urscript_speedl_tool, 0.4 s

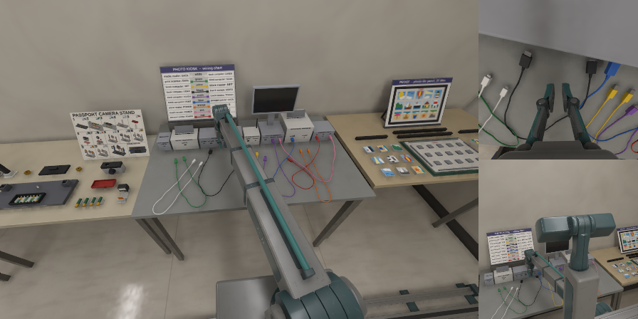R -94 732 794, -1 100 4, 94 0 33, 14. Base. Camera 1659, 0 73 68, 100 0 0

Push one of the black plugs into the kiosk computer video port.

speedl(in_tool([0.005, 0.120, 0.007, -0.01, 0.00, 0.41]), a=5)
rq_move(220)
set_base([0.000, 0.000, 0.000])
